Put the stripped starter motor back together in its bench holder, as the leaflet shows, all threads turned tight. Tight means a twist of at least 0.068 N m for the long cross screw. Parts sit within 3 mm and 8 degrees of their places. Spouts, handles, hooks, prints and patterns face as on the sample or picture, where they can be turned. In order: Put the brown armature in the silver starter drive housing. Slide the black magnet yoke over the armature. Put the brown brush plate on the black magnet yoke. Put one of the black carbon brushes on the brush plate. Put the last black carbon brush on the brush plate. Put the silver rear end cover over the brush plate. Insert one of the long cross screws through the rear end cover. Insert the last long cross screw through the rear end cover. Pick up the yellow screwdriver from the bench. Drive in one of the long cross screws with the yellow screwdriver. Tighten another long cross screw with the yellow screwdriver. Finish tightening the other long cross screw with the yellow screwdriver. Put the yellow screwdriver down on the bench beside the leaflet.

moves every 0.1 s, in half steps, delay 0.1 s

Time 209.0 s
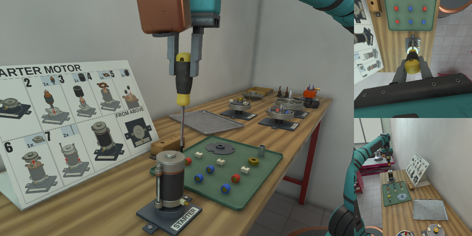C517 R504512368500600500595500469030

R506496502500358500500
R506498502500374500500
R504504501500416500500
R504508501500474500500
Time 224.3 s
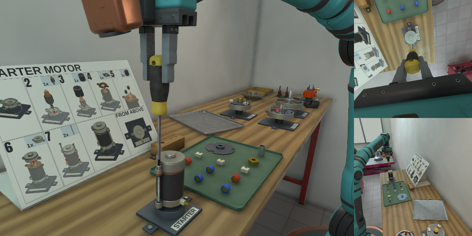C517 R493512355500600500573500432030

R502500504500644500500
R502500504500642500500
R503500503500642500500
R505500504500644500500
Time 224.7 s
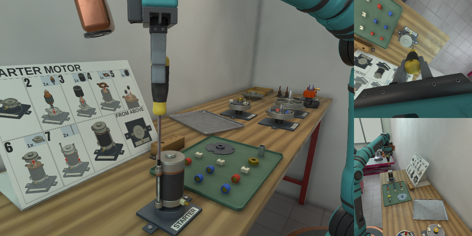C517 R493512355500600499501499400030

R505500504500644500500
R505500504501644498500
R505500504501644498500
R504500501501644498500
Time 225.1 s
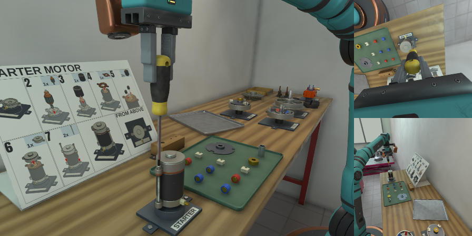C517 R493512356499600499436499423030

R506500502500644500500
R506500502500642500500
R504500501500642500500
R506500500500642497500
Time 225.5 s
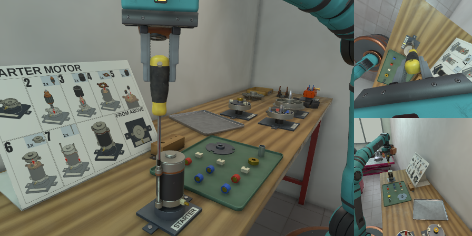C517 R493512356499600500400499503030

R504500498500640497500
R506496500500608500500
R504490501500562500500
R503488503500490500500
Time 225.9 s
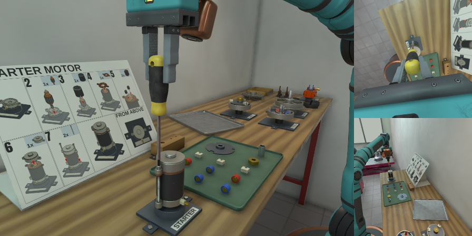C517 R494513355500600500430500571030

R503488503500428500500
R500492503500386500500
R500494503500368500500
R500496503500362500500
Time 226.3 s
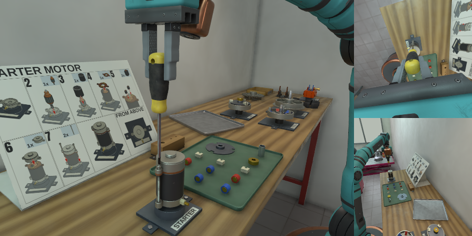C517 R493511356500600500415500553030

R502496501500360500500
R500496500500358500500
R500496500499358502500
R500498500499358502500
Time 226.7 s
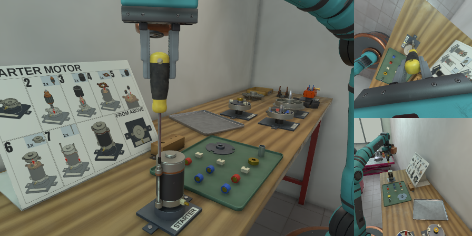C517 R493511356500600500402500478030

R501498498499356502500
R503496500499354502500
R501496498500354500500
R503496500500352500500
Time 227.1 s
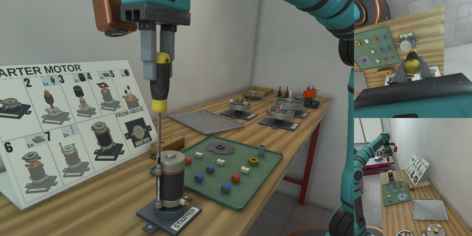C517 R493511355500600500449500414030

R504498498500352500500
R504498498499352502500
R504496498499352502500
R504496498499352502500
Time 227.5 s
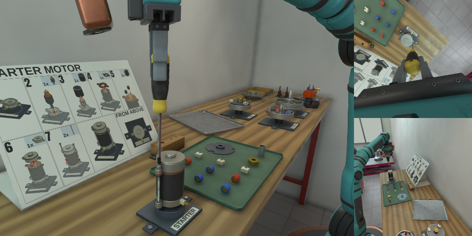C517 R493511355500600500530500404030

R506496500500352500500
R506496500500352500500
R506496500500352500500
R504496501500354500500
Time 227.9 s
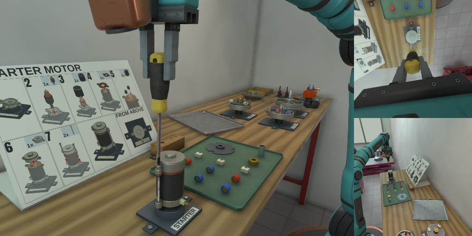C517 R493511355500600500591500458030

R506496502500356500500
R506496502500358500500
R506498502500368500500
R504504501500406500500
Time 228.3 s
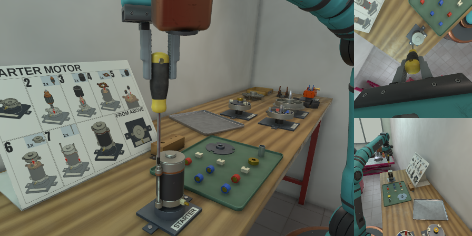C517 R493511355500600500593501538030

R503508503500460500500
R502508501501530498500
R500504500500586500500
R500500500500622500500
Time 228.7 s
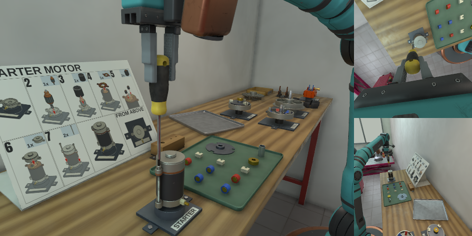C517 R494513355500600500575500566030

R500500500500636500500
R500500500500642500500
R502500501500646500500
R500500503500650500500
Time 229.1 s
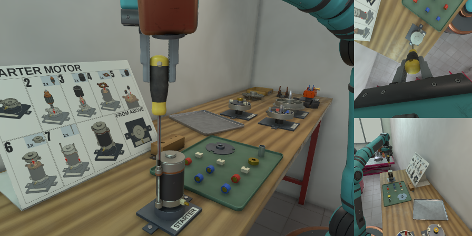C517 R493513355500600500600500502030

R500500503500650500500
R500500503500650500500
R502500504500650500500
R503500503500650500500
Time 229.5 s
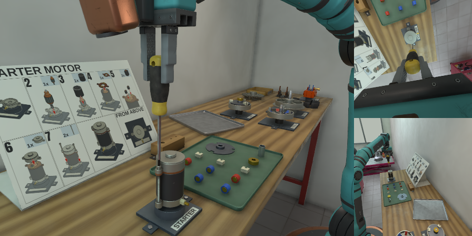C517 R493513355500600500576500435030

R503500503500650500500
R503500503501650498500
R503500503501652498500
R505500504500650500500
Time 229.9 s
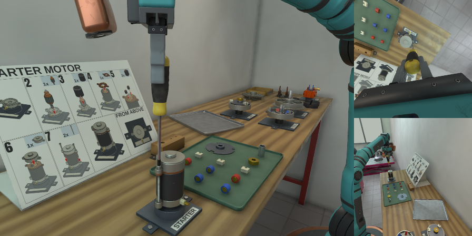C517 R493513355500600500492500400030

R505500504500648500500
R505500504500646500500
R506500502501644498500
R504500501501644498500
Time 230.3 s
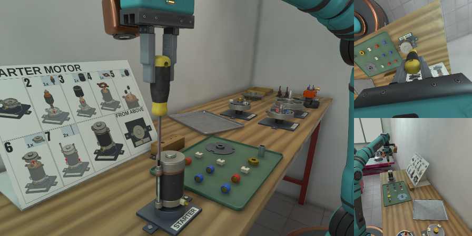C517 R493513356499600500420499439030

R506500502500644500500
R506500502498642499500
R504500501498642499500
R506500500500642497500
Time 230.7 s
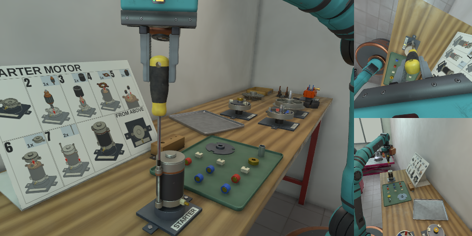C517 R493513356499600500401499515030

R504500498501624498500
R506500500500582500500
R504500501
hold
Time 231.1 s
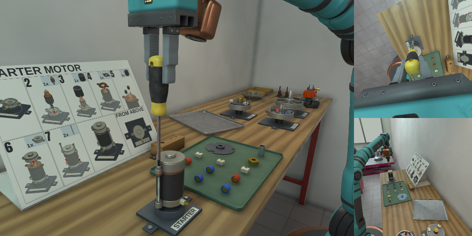C517 R494513355500600500434499575030

hold
hold
R502494501
R502490501500492500500
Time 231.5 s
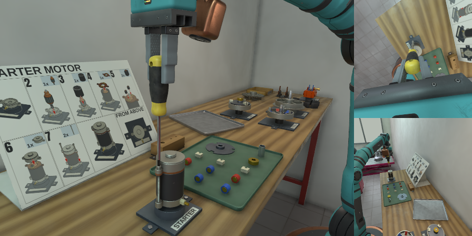C517 R494513355499600500439500579030

R502488501500456500500
R502490501500412500500
R503492503500378500500
R500496503500364500500
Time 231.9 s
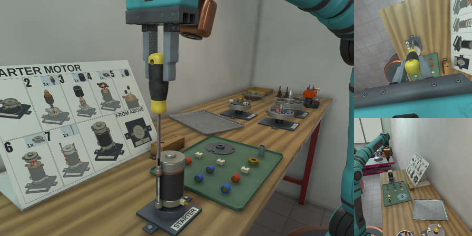C517 R493512355500600500419500558030

R500496503500360500500
R499496502499360502500
R500496500499360502500
R500496500500360503500
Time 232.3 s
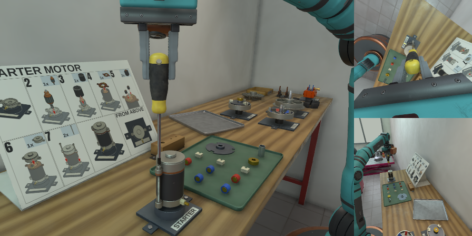C517 R493512356500600500401500484030

R503496500500358503500
R503496500502356501500
R503496500500354500500
R501498498500352500500
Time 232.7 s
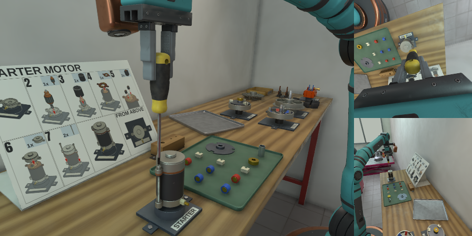C517 R493511355500600500443500418030

R503498497500352500500
R504496498500350500500
R504496498500352500500
R504496498498352499500
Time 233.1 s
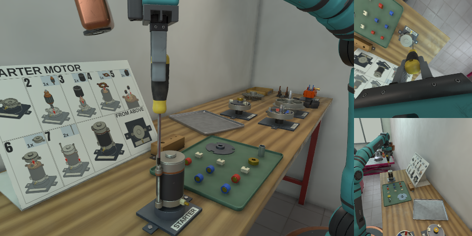C517 R493512355500600501524501403030

R504496498498352499500
R506496500498352499500
R506496500499354502500
R507496501499356502500
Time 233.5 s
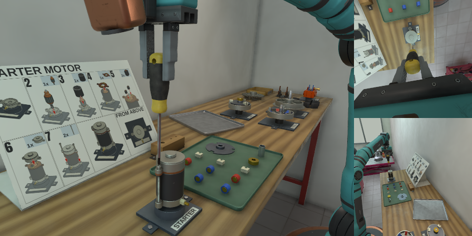C517 R493511354500600500588500452030

R506498502500358500500
R506498502500358500500
R504498501500358500500
R506498502500372500500
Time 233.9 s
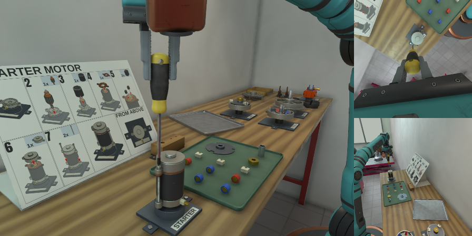C517 R493512355500600500595500530030

R504502501500412500500
R503508503500468500500
R502506501500536500500
R500504500500590500500
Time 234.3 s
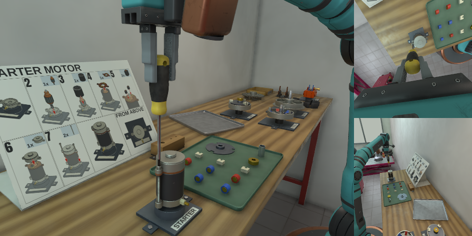C517 R494513355500600500573500568030

R500500500500624500500
R500500500500638500500
R500500500500642500500
R502500501500642500500
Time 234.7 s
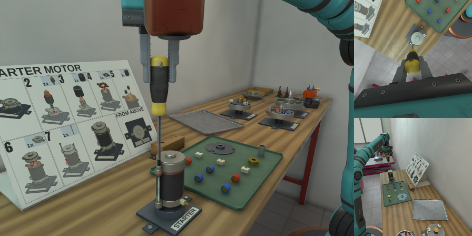C517 R493513354500600500600500509030

R502500501500644500500
R500500503500646500500
R500500503500648500500
R500500503500650500500
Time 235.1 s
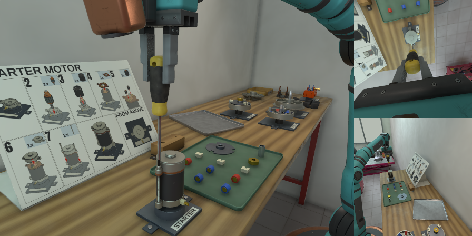C517 R493513355500600500575500434030

R502500504500650500500
R503500503500650500500
R503500503500650500500
R503500503500650500500
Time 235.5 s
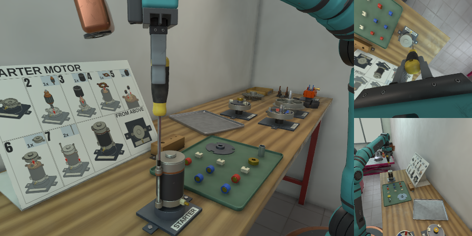C517 R493513355500600500502500400030

R503500503500650500500
R505500504500648500500
R505500504500646500500
R505500504500644500500
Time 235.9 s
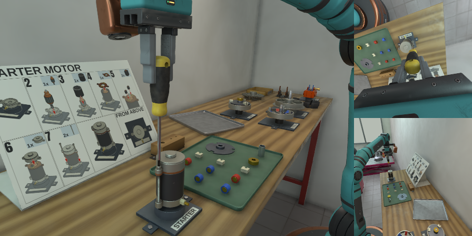C517 R493513355500600500427500432030

R506500502500644500500
R504500501500644500500
R504500501500644500500
R504500501498642499500
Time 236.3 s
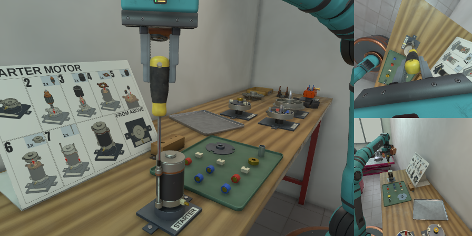C517 R493513356499600500400499506030

R504500501498642499500
R506498500500622500500
R504492501500582500500
R503488500500520500500
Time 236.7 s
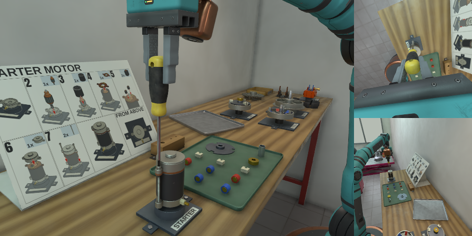C517 R494513355500600500430500572030

R503488503500452500500
R502492501500400500500
R500494503500372500500
R500496503500362500500
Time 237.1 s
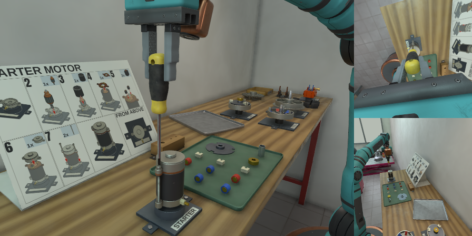C517 R493512355500600500415500552030

R500496503500360500500
R502496501499360502500
R500496500499358502500
R500496500499358502500
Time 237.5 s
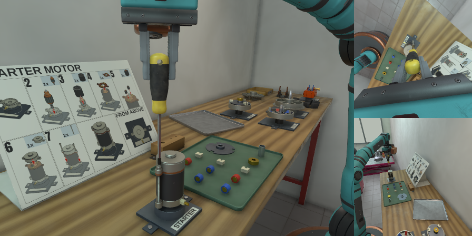C517 R493512356500600500403500476030

R501496498500356500500
R501498498500356500500
R501498498499354502500
R503496500499352502500
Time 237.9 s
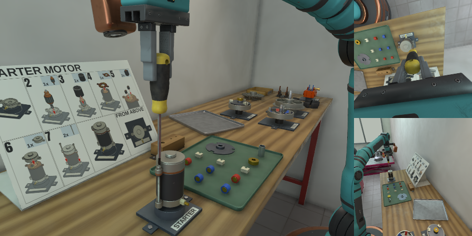C517 R493512355501600500451501413030

R504496498499352502500
R504496498499352502500
R504496498500352500500
R504496498500352500500
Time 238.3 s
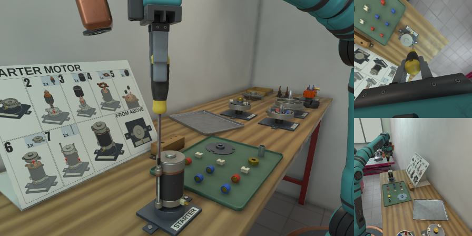C517 R493512355500600500531500405030

R506496500500352500500
R506496500500354500500
R506496500500356500500
R506496500500358500500
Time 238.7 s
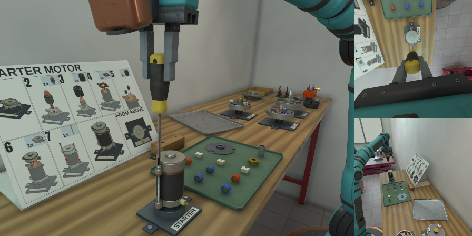C517 R493512355500600500591500459030

R506498502498358499500
R506498502498358499500
R506496502500358500500
R506496502500386500500
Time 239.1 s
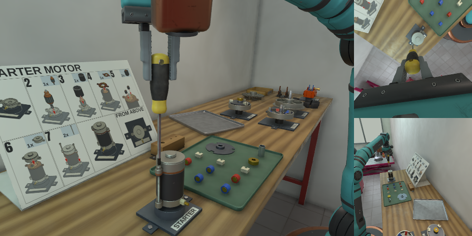C517 R493512355500600500593500538030

R504496501500428500500
hold
hold
hold
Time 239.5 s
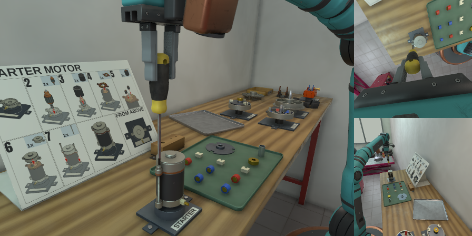C517 R494512355500600500570500571030

hold
R503502503
R503508503502506501500
R502508501502544501500
R502504501500586500500
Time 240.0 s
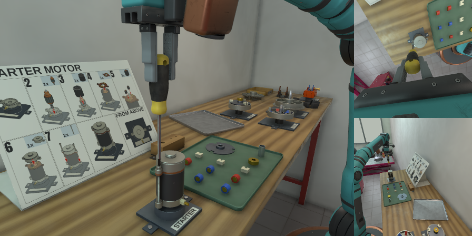C517 R494512355500600500570500571030

R500500500500620500500
R500500500500636500500
R500500500500642500500
R502500501500642500500
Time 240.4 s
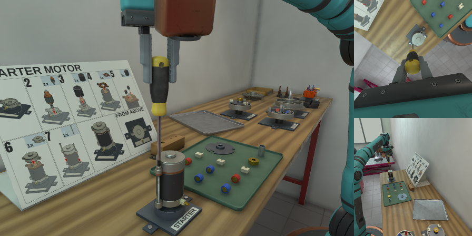C517 R493513355500600500597500523030

R500500503500644500500
R500500503500646500500
R500500503500648500500
R500500503502648501500
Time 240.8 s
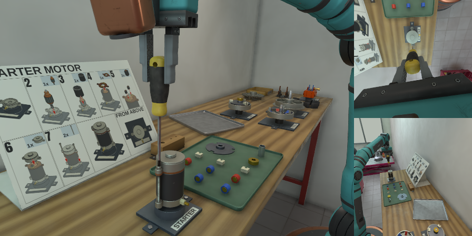C517 R493513355500600500584500446030

R502500504502648501500
R502500504502650501500
R503500505500650500500
R505500504500650500500
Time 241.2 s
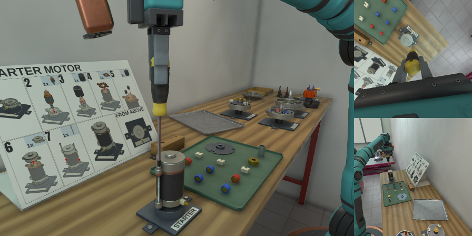C517 R493513355500600500516500401030

R505500504500648500500
R503500503501648498500
R503500503501646498500
R503500503501644498500
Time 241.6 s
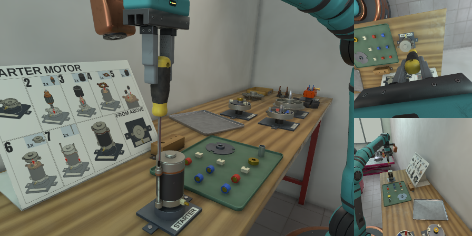C517 R493513355499600500438499422030

R506500502500642500500
R506500502500642500500
R506500502500642500500
R504500501500642500500
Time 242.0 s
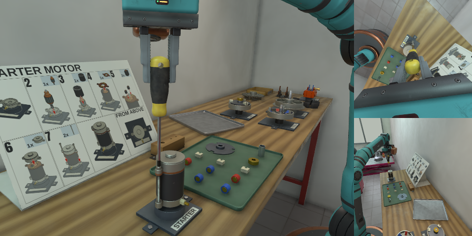C517 R493513356499600500400499491030

R506500500500642500500
R506498500500628500500
R504492501500588500500
R502488501498534499500
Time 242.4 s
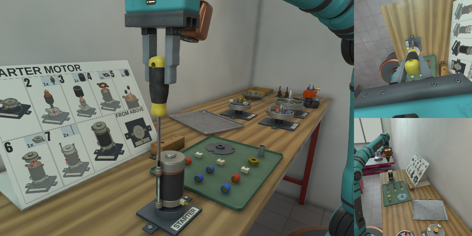C517 R494513355499600500424499565030

R502488501500464500500
R503490503500410500500
R503494503500376500500
R500496503500364500500
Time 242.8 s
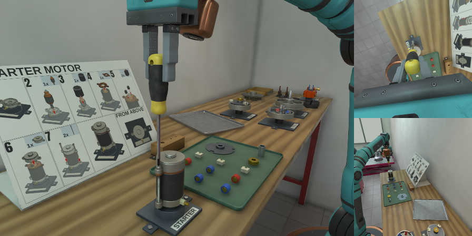C517 R493512355500600500422500562030

R499496502500360500500
R499496502502360501500
R500496500500358503500
R503496500499358502500
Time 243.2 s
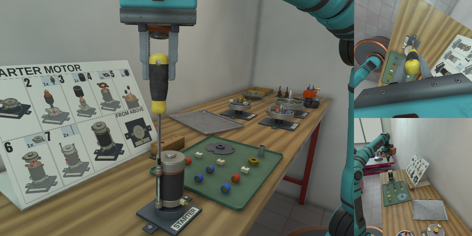C517 R493512356500600500400500500030

R503496500500358500500
R501496498500356500500
R501498498500354500500
R501498498499352502500
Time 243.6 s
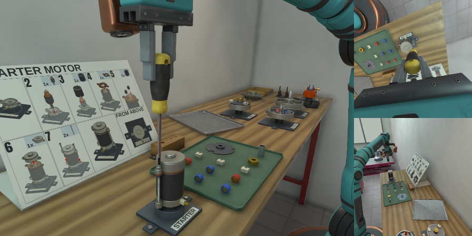C517 R493512355500600500438500421030

R503496500499352502500
R503496500499352502500
R504496498500352500500
R504496498500352500500
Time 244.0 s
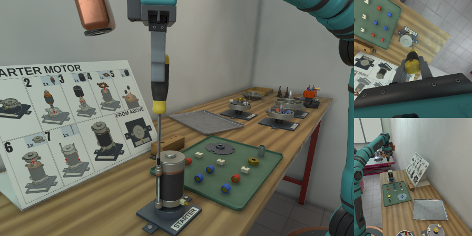C517 R493512355500600500517500401030

R504496498500352500500
R506496500500354500500
R506496500500356500500
R507498501500356500500
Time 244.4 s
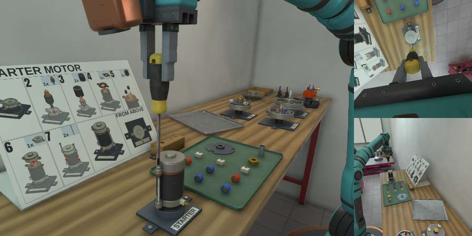C517 R493512355500600500585500447030

R506498502500358500500
R506496502500358500500
R506496502500358500500
R504498501500378500500
